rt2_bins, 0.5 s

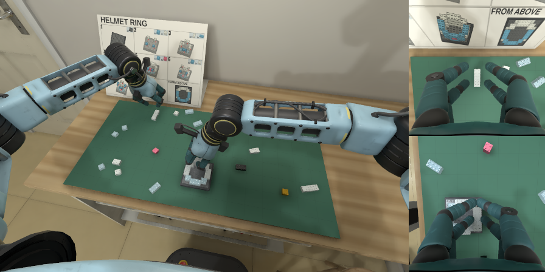R 399 93 864, 2 37 -93, 100 -1 2, 0, tips 19 -7 130, 19 6 130, -19 15 131, -19 -13 131. L 603 290 882, 38 -1 -93, -2 -100 0, 27, tips 19 22 131, 19 -21 131, -19 -22 131, -19 22 131. Base. Head 10 53. Camera 127 14 1354, 58 10 -80, 17 -98 0

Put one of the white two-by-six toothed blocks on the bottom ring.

0 128 127 124 128 128 128 255 128 128 128 128 128 128 128 128 128 128 128 128 128 128 128 128 128 128 193 128 128 128 128 128 128 128 128 128 128 128 128 128 128 128 128 128
